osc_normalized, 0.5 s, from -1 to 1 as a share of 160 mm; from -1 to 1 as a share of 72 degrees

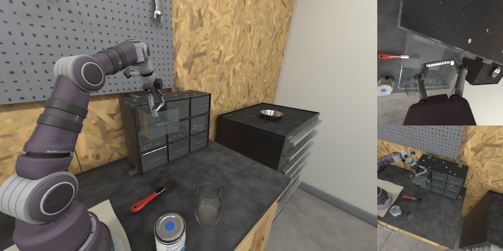R 308 208 290, 35 25 -90, 72 54 43, 57. Camera 59 -268 425, 59 72 -37, 77 -63 0

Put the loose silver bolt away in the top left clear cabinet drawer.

[-0.003, -0.004, -0.266, -0.048, 0.059, 0.005, 0.13]
